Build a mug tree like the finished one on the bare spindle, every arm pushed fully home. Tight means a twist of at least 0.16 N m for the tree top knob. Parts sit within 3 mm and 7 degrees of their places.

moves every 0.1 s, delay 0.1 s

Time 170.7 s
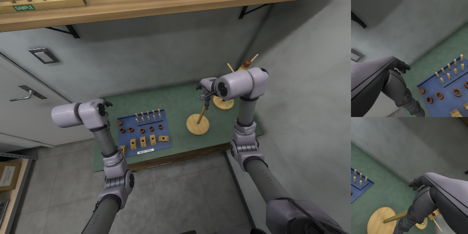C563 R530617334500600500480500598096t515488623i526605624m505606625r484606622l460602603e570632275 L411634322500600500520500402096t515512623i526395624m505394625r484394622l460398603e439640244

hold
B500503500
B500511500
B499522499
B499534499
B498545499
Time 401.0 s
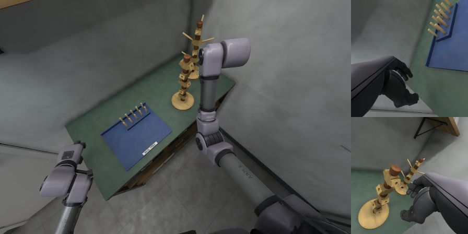C563 R533600359490599511505489599042t515518624i523576625m505575625r489540566l473538560e534618280 L380656272458590510513517402043t515483624i523424625m505424625r489460566l473462559e400634164

R473471531496501495500
R466482524495500496500
R464491515495499496500
R470498508496499497500
R483502502
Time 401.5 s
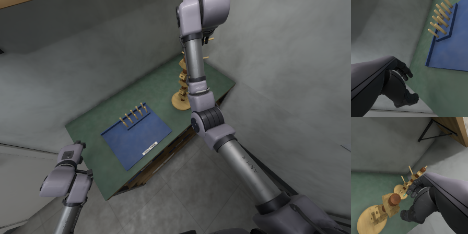C563 R520587373499600501504499600042t515518624i523576625m505575625r489540566l473538560e526593289 L380655272458590510513517402043t515483624i523424625m505424625r489460566l473462559e400634164

R493502501
hold
hold
hold
R498507500 L507500510500501497500t500499500i500502500m500501500
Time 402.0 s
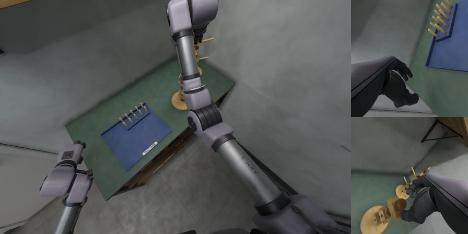C563 R515587373500600500504500600042t515518624i523576625m505575625r489540566l473538560e524591289 L380656272458590510513517402043t515483624i523424625m505424625r489460566l473462559e400634164

R497514501t500502500i500499500m500498500 L516499521499503494500t500495500i499505500m500505500
R498518502t500505500i500496500m500495500 L527497534499505491500t500492500m500508500
R499518501t500505500m500495500 L533496541499507489500t500490500i500505500m500506500
R500512500t500505500i500496500m500495500 L535497544498507488500t500497500i500505500m500504500
Rt500504500i500496500m500495500 L535497544497507488500t500497500i500505500m500504500
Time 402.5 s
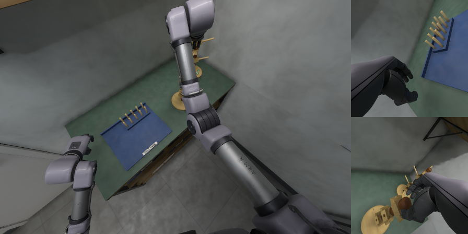C563 R514593374500600500504500600035t515521624i523573625m505572625r489540566l473538560e523595287 L390655284470595511509515402031t515476624i523429625m505431625r489460566l473462559e415647182

Rt500504500i500496500m500495500 L536497545497506488500t500501500i500501500m500501500
Rt500501500i500496500m500495500 L536498545497506488500t501494499i500502499m500503499r500500499l500500499
Rt500499500i500496500m500495500 L536499545498506489500t500499500i500501500m500501500r500499500l500500501
Ri500501500m500494500 L534499543498506490500t500499500r500499500l500500501
Rt501513497i500496499m500495498r500500499l500500499 L529499535498505492500t500494499i500504500m500503500r500500499l500500499
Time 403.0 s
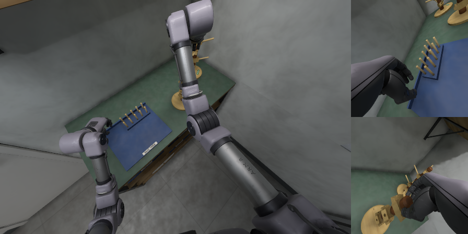C563 R515595374500600500504500600028t515523625i522568625m505565626r489540566l473538560e523596287 L409654307491599509500509400022t515471624i522434625m505434624r489460566l473462559e435651214

Rt502526493i499491498m500492496r500500497l500500497 L522499524498503494500t500501500i500501500m500499500r500501500l500500499
R499501499t502527492i499489497m500491495 L511499512t500495499i500503499m500502499r500501499
Rt502523493i499491497r500500497 L504499504t500503501i500498500m500499501r500500501l500500501
Rt502523493i499489497m500489495r500500497l500500498
Rt503523493l500500498 Lm500499501
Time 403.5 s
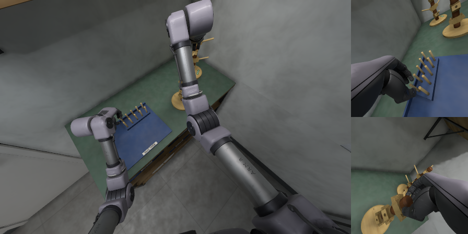C563 R514595373500600500504500600024t515526624i522567625m505564625r489540563l473538557e523596287 L419654318500600506496506400018t515469623i522437625m505436624r489460565l473463559e443647227

Rt503524492i499488497m500488495r500500497l500500498 L500501500500501499500
Rr500501497l500500498
Rt503525492l500501498 L499500499500500500500
Rt503526492i499487497r500501498l500501498
Rt503526491i499487496m500487494r500501498l500501498
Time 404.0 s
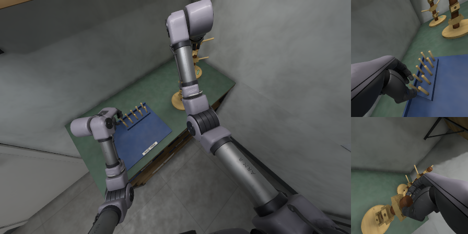C563 R514595373500600500504500600024t515527624i522567625m505564625r488541558l473538554e523596287 L419654318501600506495506400022t515472624i522434625m505435625r489460566l473462560e442647227

Rt503527491l500501498
Rt504529490i499486496m500486494r500501499
Rr500502499l500501499 L499500500
Rt504530489l500501499 L499501500
Ri499485496
Rt504531488i499485495m500485493
hold
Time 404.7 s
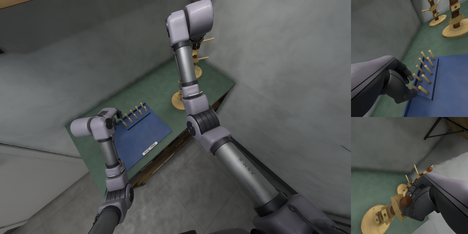C563 R514595373500600500504500600023t515527624i522567625m505564625r488543555l472540551e523596287 L419654318501600506495506400022t515472624i522434625m505435625r489460566l473462560e442647226

hold
R500497501 L502510500
R500494501500501500500 L504521500
R500493501500503500500 L505529500
R499492500500508500500 L505530502t500498500i500501500m500502500
R499494501500521500500 L503527503t500495500i500504500m500505500
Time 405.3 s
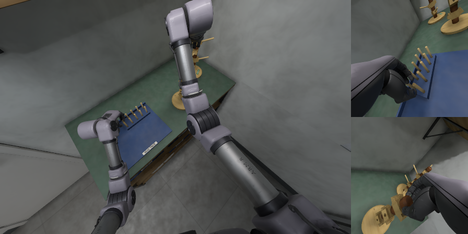C564 R514593374500600500507500600023t515527624i522567625m505564625r488543555l472540551e523595287 L420663318501600506495506400022t515472624i522434625m505435625r489460566l473462560e444649224

R500496501500532500500 L501522502m500505500
R499497500501528500500 L499513501t500495500i500504500m500506500
R499500500501516499500 Lt500496500i500504500m500506500
R499502500500506500500 Lt500496500i500504500m500506500
R500506500t503523493i499488497m500489496 Lt500496500i500504500m500506500
